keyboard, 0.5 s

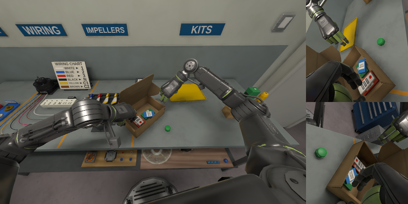R 81 430 440, -16 93 32, -75 10 -66, 29, tips 15 24 124, 23 69 125, 6 68 125, -10 40 66, -22 39 59. L -122 409 264, -20 96 21, -76 -2 -65, 21, tips 16 -30 123, 23 -67 124, 6 -67 124, -10 -40 65, -21 -39 59. Base. Head -12 46. Camera 568, 0 72 69, 100 0 0

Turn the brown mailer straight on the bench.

R> a21 f26 w6 i3 q4 j1 thumb 0 -2 0 index 0 1 0 middle 0 2 0 L> d7 f42 w11 i1 q4 j5 z8 thumb -1 5 1 index 1 -1 1 middle 0 -1 1 ring 0 0 1
